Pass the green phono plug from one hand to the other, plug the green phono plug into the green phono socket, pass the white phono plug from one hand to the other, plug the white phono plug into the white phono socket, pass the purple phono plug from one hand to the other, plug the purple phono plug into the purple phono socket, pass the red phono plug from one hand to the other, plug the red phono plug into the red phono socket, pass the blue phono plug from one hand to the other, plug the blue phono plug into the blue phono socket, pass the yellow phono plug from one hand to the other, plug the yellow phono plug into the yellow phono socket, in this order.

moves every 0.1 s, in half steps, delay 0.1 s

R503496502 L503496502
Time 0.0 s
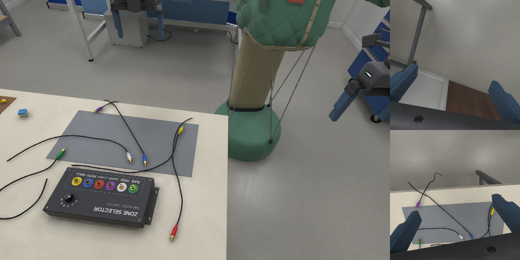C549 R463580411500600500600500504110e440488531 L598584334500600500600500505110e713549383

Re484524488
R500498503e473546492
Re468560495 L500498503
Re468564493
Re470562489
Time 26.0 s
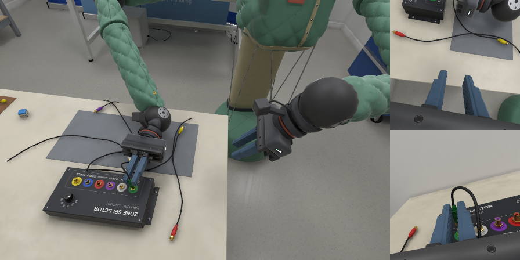C549 R467621309481499402402501519009e428566468 L530605325444582510518500598026e669583382

R502514501
R503514502
R502518501
R502520501
R502520501
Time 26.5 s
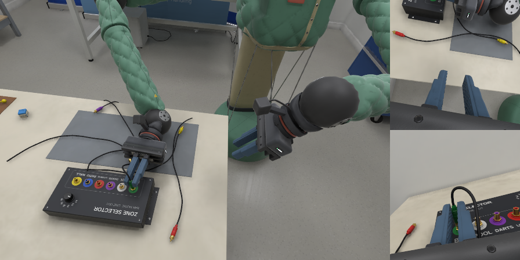C549 R467624309481498402402501519009e429568467 L530605325443582510518501598026e669583382

hold
hold
R502508501
R502504501
R502498501
R503492502
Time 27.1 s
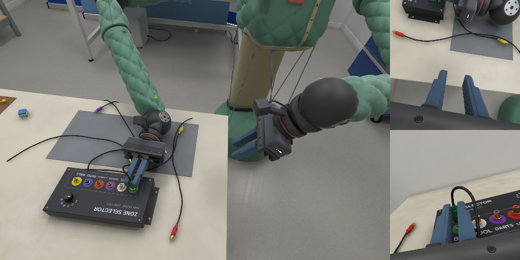C549 R467624309481498402402501519009e429568466 L530605325444582510518500598026e668583382

hold
hold
R503492502500500500510
R503492502500500500509
hold
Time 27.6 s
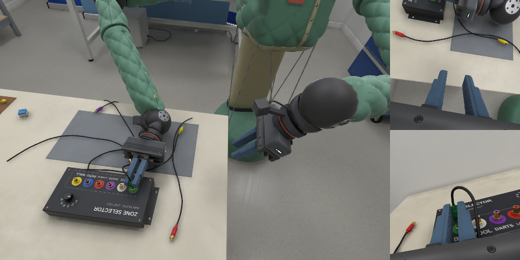C549 R467624309481500402402500519010e429568467 L529605325444582510518500598026e669583382

hold
L503498502501500498500
R504496508 L510502510499502494500
R507492521 L518506519494506488500
R508480542 L534514534490510477500
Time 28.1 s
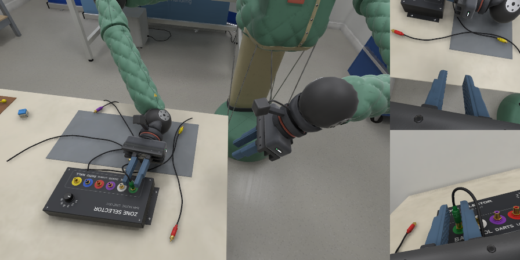C549 R467624310481500402402501519018e428567467 L530606325445583511519500598026e669582382

R509466560500500497500 L547520550487512465500
R509452563505500484500 L554522557486514459500
R503446555513502467500 L557524560486518456500
R495452539521506450500 L555524556489518456500e490470497
R492464524526508437500 L552522551491516460500
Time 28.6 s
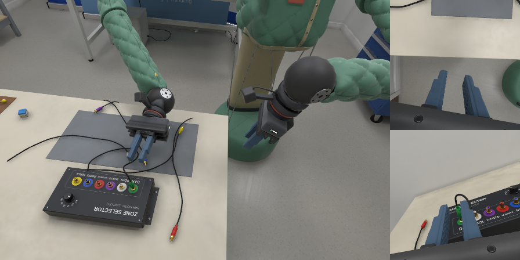C549 R468613325481510402404516521018e424560484 L544613339479598504533504594026e674571380

R489472517529514431500 L539516538493512469500
R489474514529518434500 L524506524498506480500
R488472519528522435500 L515502517499504489500
R484478523529528434500 L508500509499502494500
R482486526530534435500
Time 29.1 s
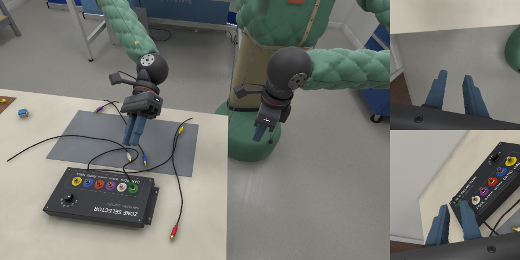C549 R465607329482543411430558542018e423556490 L551616346499600500541500591026e674567379

R479500530534542437500
R478516531536548437500
R485532529537552440500
R486540527539558444500
R487544526540560452500e508504448
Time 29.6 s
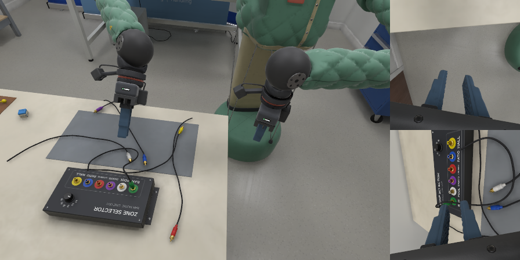C549 R459610336487576437495563577018e423555489 L551616347500600500541500591026e674567379

R490544525540564455500e509504443
R490542525540568462500e511508437
R489540527542570469500e514512437
R489536527543570475500
R490534525539564482500
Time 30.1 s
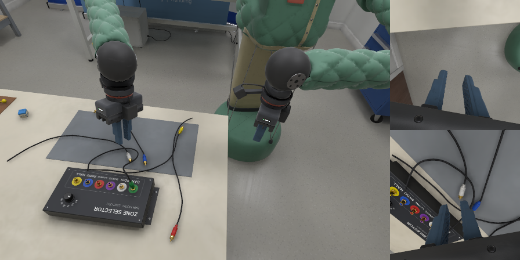C549 R455624343496598480569517570018e425556475 L551617347500600500541500591026e674567379

R494524518529546489500
R497512513519530495500
R501502506 L500496503
hold
R500496503500500500500
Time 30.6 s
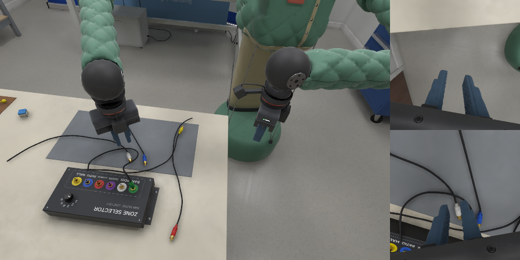C549 R454629346500600500588500547018e427557470 L551616347500600500541500591026e674567379

hold
R501500498
R509510489
R513524480
R516534477
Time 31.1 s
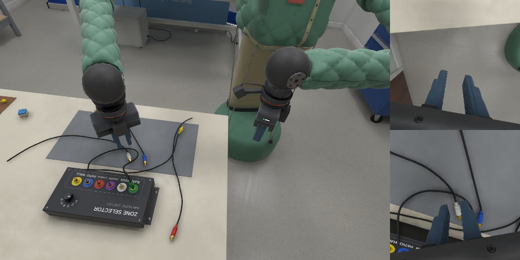C549 R455631344500600500588500547018e427558468 L551616347500600500541500591026e674567379

R514536483 L503496502
R508530493 L503496502
R503520502
R497510510
R494500518
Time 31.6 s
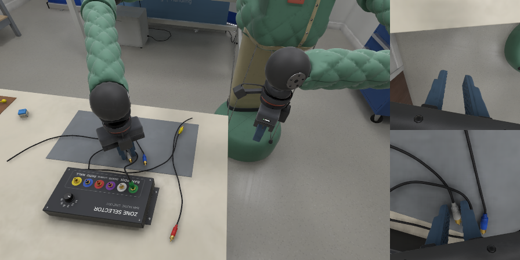C549 R456640341500600500588500547018e429560464 L551616347500600500541500591026e674567379

R489500524
R489500524
R491500521
R493500515
hold
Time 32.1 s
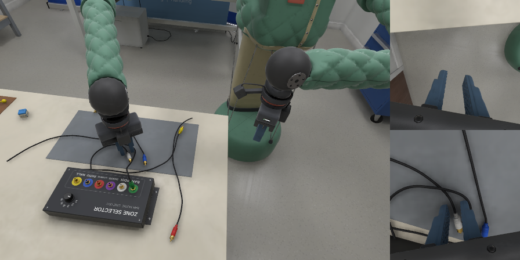C549 R454640346501600499588500547018e428560468 L551616347500600500541500591026e674567379

hold
R498500506502500501482
hold
hold
hold
R503496502
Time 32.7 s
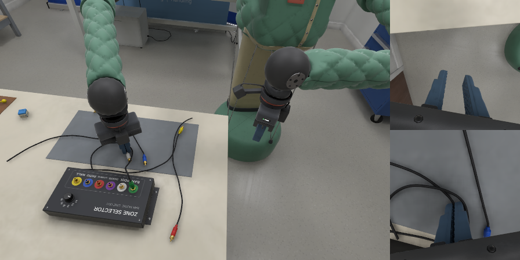C549 R454640346501600500589499546002e427560469 L551616347500600500541500591026e674567379

R503486502
R503472502
R502452501e503488487
R500434503
R502422501
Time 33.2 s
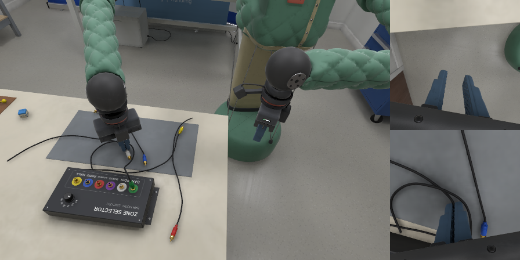C549 R454636346500600500588500547002e427558469 L551616346500600501541500591026e674567379

R503422502
R513430503500494500500
R529442502500488500500
R560462498502478501500
R589480496502466501500
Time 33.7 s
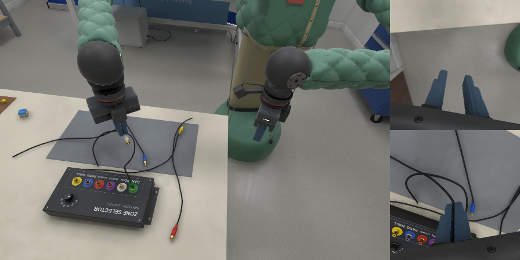C549 R457617346500600500586500551002e427555470 L551616347500600500541500591026e674567379

R606492497500460500500
R611496498500458500500e518502448
R609496497500458500500
R614494497501456498500
R600504499501462498500
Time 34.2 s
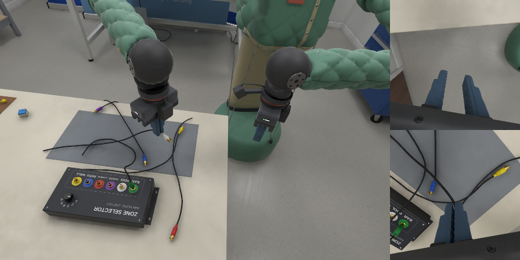C549 R484615345499600500562500578002e430555460 L551616347500600501541500591026e674567379

R582514498498468499500
R557534499498478499500
R524552501e513512474 L500496503
R508566503500498500500
R502568501
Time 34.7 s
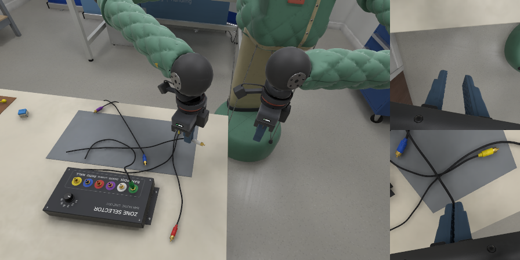C549 R502623344500600501541500591002e434558451 L551616347500600500541500591026e674567379

R500564503
R500550503
R502534501
R502518501 L503496502
hold
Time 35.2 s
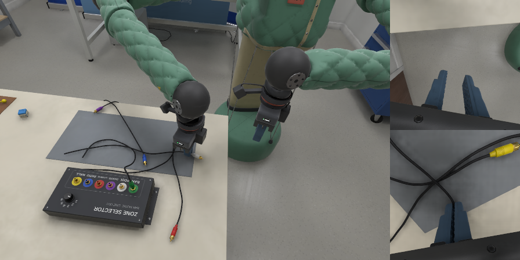C549 R502639344500600501541500591002e435562449 L551616347500600500541500591026e674567379

R502498501
hold
hold
hold
hold
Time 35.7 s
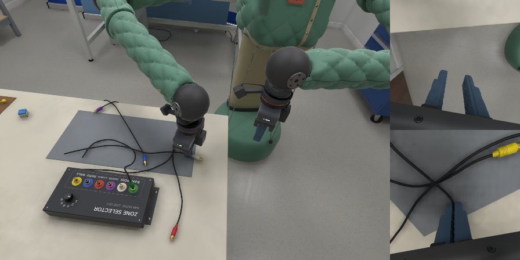C549 R502640344500600500541500591002e435563449 L551616347500600500541500591026e674567379

hold
R503496502500500500516
hold
hold
hold
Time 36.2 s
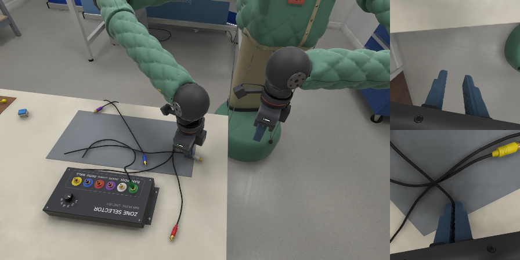C549 R502640344500600500541500591012e435563449 L551616347500600500541500591026e674567379

hold
R500486503
R500472503
R498456503494498501500
R492442504488494503500
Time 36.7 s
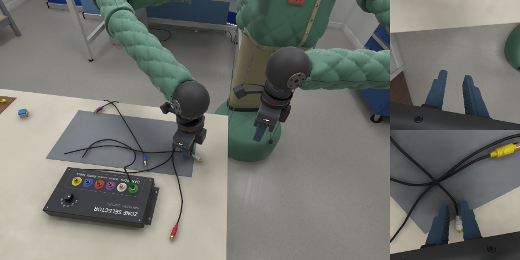C549 R502638344500600500541500591018e435562450 L551616347500600501541500591026e674567379

R482446506477488507500
R477458507466480511500
R470470509458478515500e475490564 L500498503
R465472509456478517500e474486569
R465470509455476518500 L494500501
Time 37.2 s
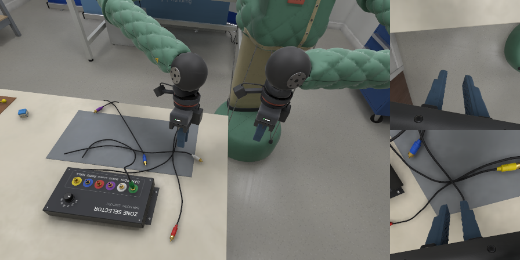C549 R495625346493595470525531592018e428557468 L551616347500600500541500591026e674567379

R468470508456478521500 L481504498
R467468510456480524500 L455508493499502502500
R467468513456480524500 L429520490
R467468513457482525500 L407526486499502502500
R467466513458484528500 L390530482498502503500
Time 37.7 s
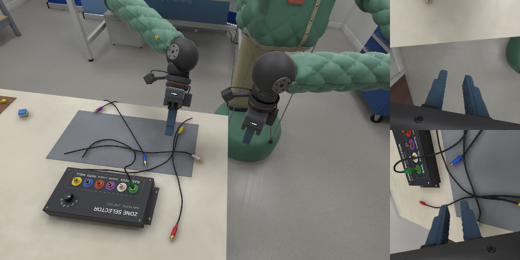C549 R487619347485575436500565576018e423556485 L542619345500600500542500591026e664568380

R470464512457484530500 L390532482496502505500
R469464514458486531500 L403528485
R471464515460490532500 L426518488498502503500
R471462515457490532500 L452510493
R471462515459492534500 L478504496
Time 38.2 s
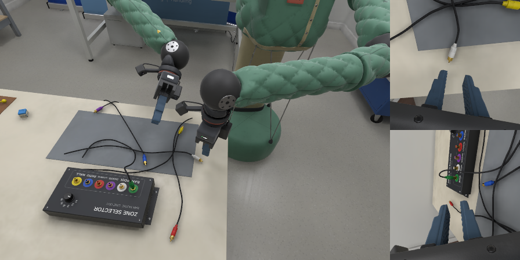C549 R477610351479540411470584545018e422554501 L514628340498600500543501590026e635570387

R471462518459496534500
R476468517465498529500
R483476512474498520500 L502496501
R489486507484498510500 L500496503
hold
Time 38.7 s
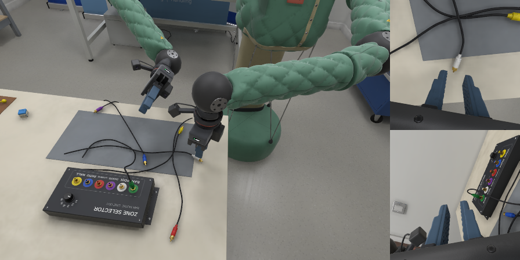C549 R470602355478503403446583515018e421553508 L511629339497600499543502590026e631570388

R502494501
hold
hold
hold
L502514501500506500500
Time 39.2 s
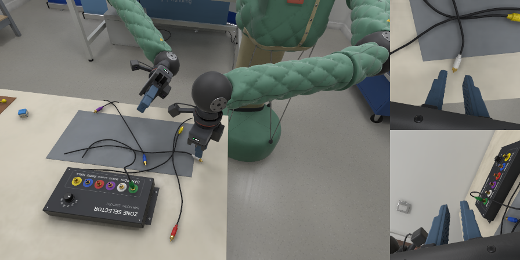C549 R470602355478500402444582512018e421553509 L511629340497600499543502590026e631570388

L504534501498514499500
L504544501498514499500
L503540502501512498500
L503528502
L502516501
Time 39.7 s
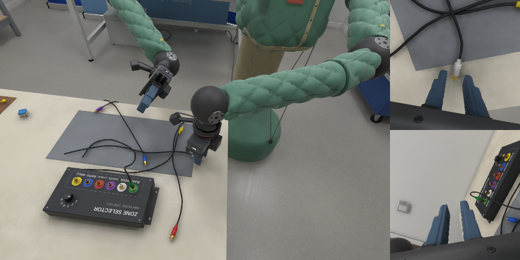C549 R470602355478500402444582512018e421553508 L511639339498600500552501585026e630574389

hold
hold
hold
R502496501500500500506 L502498504499500502474
hold
hold
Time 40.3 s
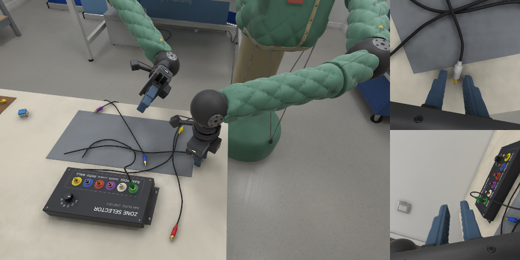C549 R470602355478500402444582512019e421553508 L511640339498600499552502585020e630575389

L502496501
L502490501
L503482502
L502468501500498503500
L497448498501494508500
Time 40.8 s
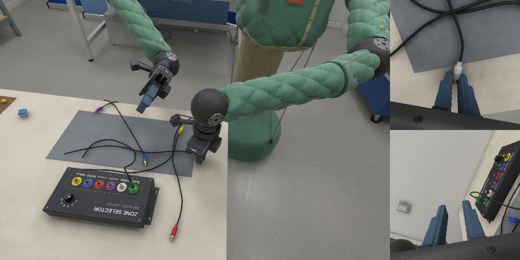C549 R470602355478500402445582512024e421553508 L511639339497600499552502585010e630575389

R511496499 L491430495506490518500
R530496491 L485420490512484530500e511506499
R558496477 L477418484515478539500
R590496463 L470424477517476544500
R601496452500502500500 L467428471520476543500
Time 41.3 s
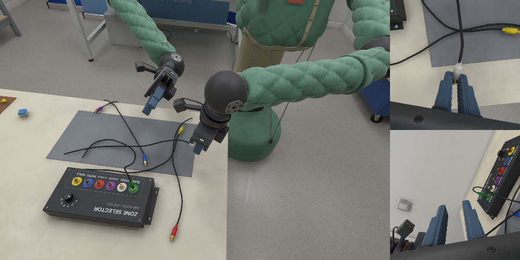C549 R476602352479500402444582512024e421554502 L508621337477597505541505591010e636573387

R593496449 L465436470519478540500
R570496453e517520404 L468446473515482532500
R537496463 L478460483510488523500
R512494479 L489476494506494512500
hold
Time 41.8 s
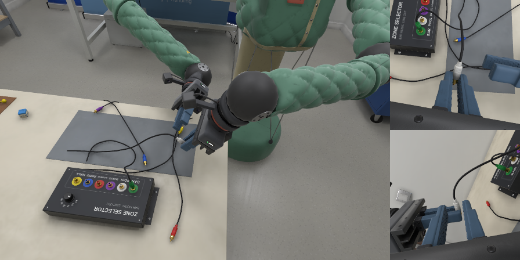C549 R496602339478500403445582513024e425560478 L499607329446583512523500597010e637577387

L502494504
L503496502499500502500
R502496501
hold
R502496501 L502496504
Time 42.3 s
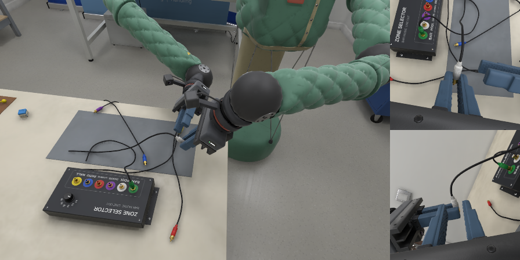C549 R496602338478500402445582513024e425561477 L499605328444582513522500598010e638577387

L503496502
R500496503
hold
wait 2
R501496488501500508500
R498494473502500514500
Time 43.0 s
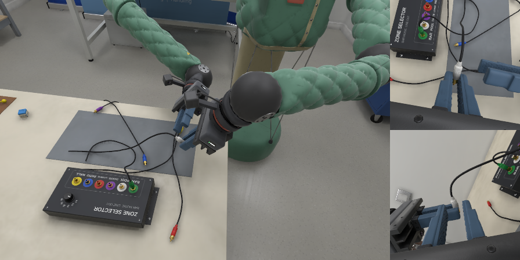C549 R496602338478500403445582513024e425561477 L499606328444582513522500598010e638577387

R496494464501500511500
R496494464501500508500
R497494472
R498494483
R499496494 L502496504
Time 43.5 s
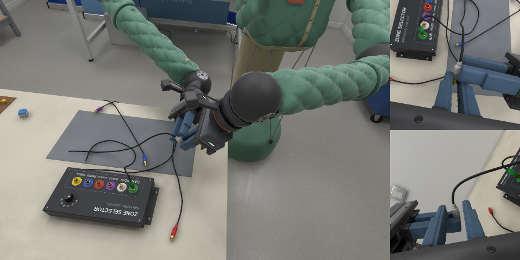C549 R495601329478500403437577514024e427562472 L499606328444582513522500598010e638577387

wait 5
R503496502
hold
hold
hold
R502496501500500500476
hold
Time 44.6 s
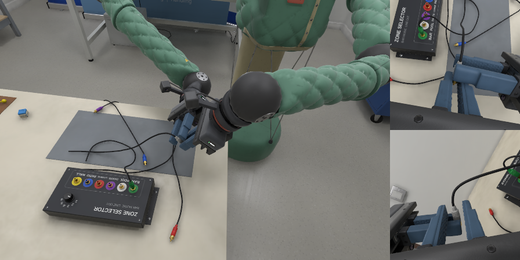C549 R495601328478500403437577514024e427562471 L498606328444582513522500598010e638577387

hold
R503494502
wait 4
L502496501500500500516
hold
hold
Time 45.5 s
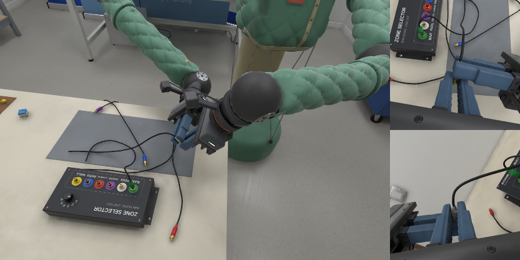C549 R495601327478500403438577514009e427562471 L498606328444582513522500598013e637577387

hold
L508496503
L514496501
L535498494
L559498490
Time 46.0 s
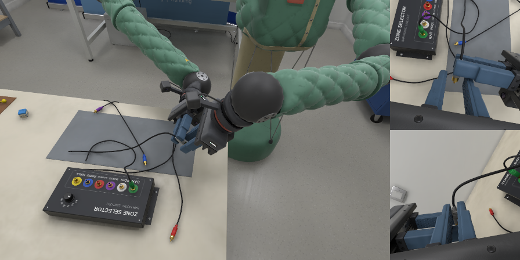C549 R495601328478500403438577514009e427562471 L500606328444582513522500598026e639578387

R496498499501500506500 L581496484
R482500494503500515500 L589494483
R457502487507500533500 L578494485
R428506479512500553500 L559496490
R410510473514500564500 L530496498
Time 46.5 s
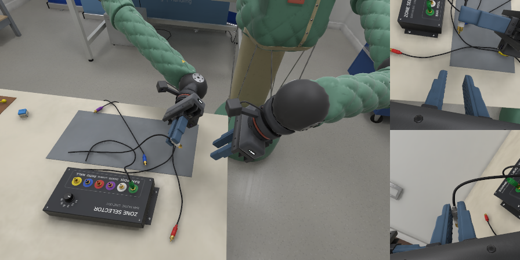C549 R488602325478499402424563517009e426561474 L520605324444582512522500598026e659581383

R402512469516500571500 L512496501
R403514468517500569500
R416520468514500559500
R442528467510500543500e507502472
R467540467506500525500 L504496501e478508506
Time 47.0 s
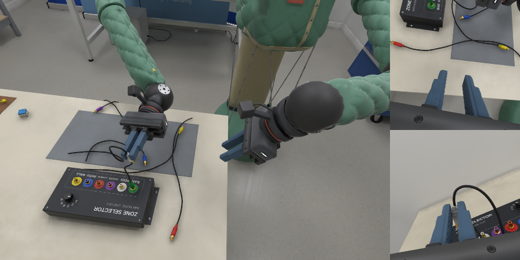C549 R465607317478500402403512521009e425560477 L523606323444582513522500598026e660581383

R485540473503502510500
R492538484
R499526492
R501514498
R504504501 L503496502
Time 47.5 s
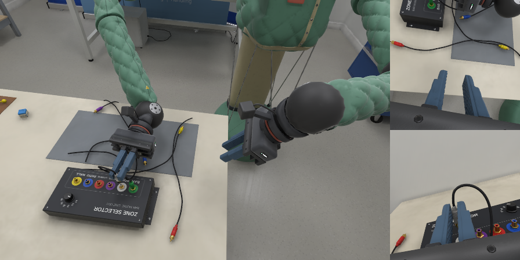C549 R459618310478500403403500522009e427562470 L523606323444582513522500598026e660582383

hold
hold
L500496503
hold
hold
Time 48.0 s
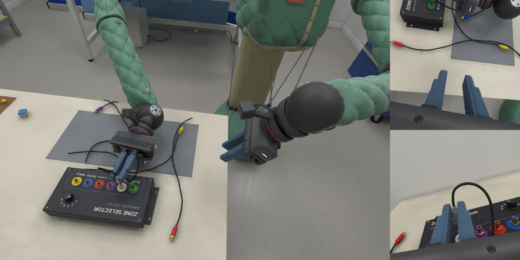C549 R459619310478500403403500522009e427562469 L523606323444582513522500598026e660582383

R503500502499498502500 L503496502
R503502502
R502506501499500502500
R502506501
R502508501
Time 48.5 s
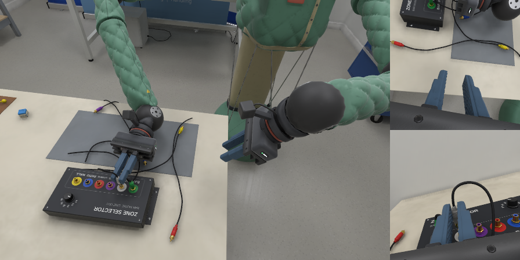C549 R459621310478499402402499522009e428563469 L523606323444582513522500598026e660582383

R502510501
R502514501
R503518502
R503520502
R502522501
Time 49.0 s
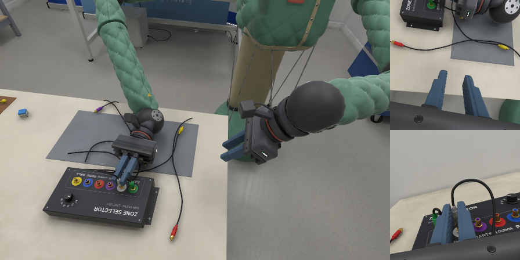C549 R459623310478497403402499522009e428564467 L523605323444582513522500598026e660582383

R502520501
hold
hold
R503508502
R503502502
R503498502
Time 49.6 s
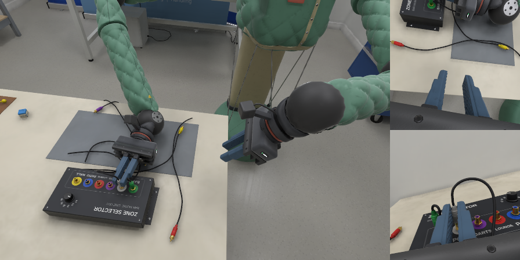C549 R459624310478497402402499522009e428565467 L523606323444582513522500598026e659582383

R503492502
hold
hold
R503490502500500500510
R503490502500500500509
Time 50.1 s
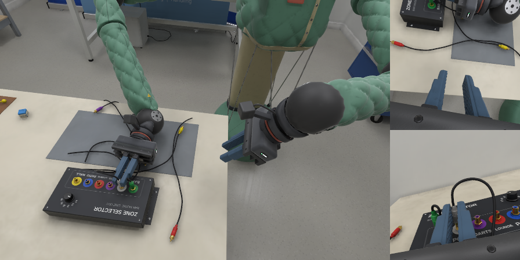C549 R459624310478499402402499522009e428564468 L523606323444582513522500598026e660582383

hold
hold
R503496505 L507498508498502499500
R505496514 L512502517494506495500
R507488531 L527506534489512489500
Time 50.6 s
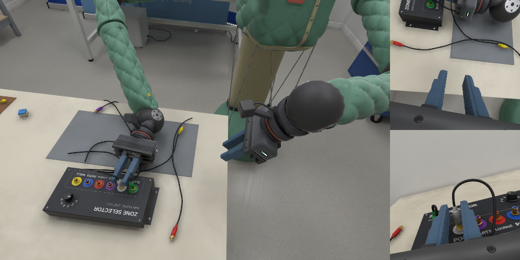C549 R460623311478499402402499522018e428564468 L523606324445582513523501597026e660582383

R512472550 L544510557485522480500
R514454564500500490500 L560514580480530474500
R507436566504500472500 L572520597475538467500
R497430559509504449500 L578522604476542463500
R487434549515508425500 L581522604480544461500
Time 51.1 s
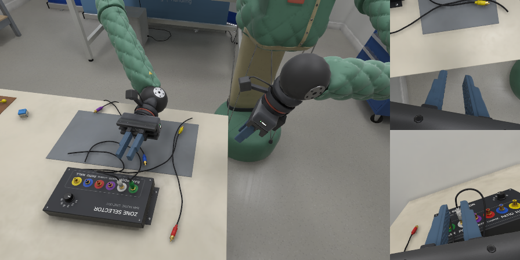C549 R461611326477508403405519524018e423558486 L540611346471596506552510585026e676576380

R478448544516514411500 L575522596486542463500
R473464550517520407500 L568520586489538466500
R469482559519526408500 L552512566491530473500
R463494567517532410500e496496560 L536506546496520482500e496488499
R462504574518538412500 L520502526500510490500e490502500
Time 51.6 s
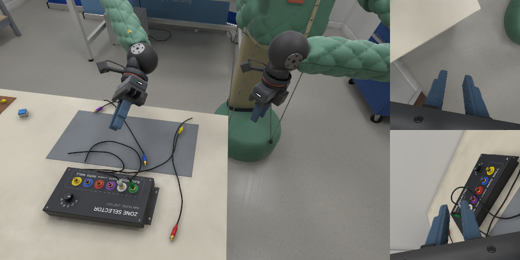C549 R454604339478538410448573544018e421553502 L555616365497600500576503565026e682569379

R458508579522546410500 L508500509501504496500
R457508581522552416500
R460506578522556423500
R462506577524560427500
R462504577526564431500
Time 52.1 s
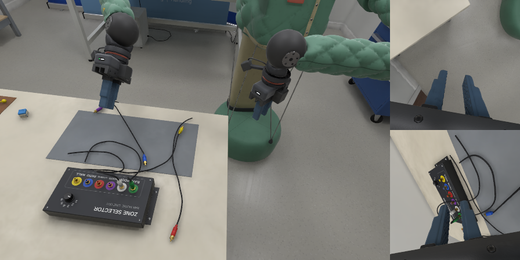C549 R443606359483569429535571561018e422553519 L556616367500600500578500562026e682569379

R460504578526570437500e500502523
R461504579527572443500e502506517
R460508578528578448500e501506508
R465516571529580454500
R470534565530584458500
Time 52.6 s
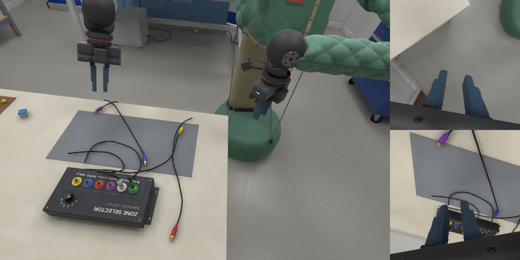C549 R432608380490590458595522523018e423553528 L556616367500600500578500562026e682569379

R477552553533584465500
R483562545535586471500
R485566542534584479500e493502451
R487556536529572485500e494506455
R490538525522552492500 L502496504
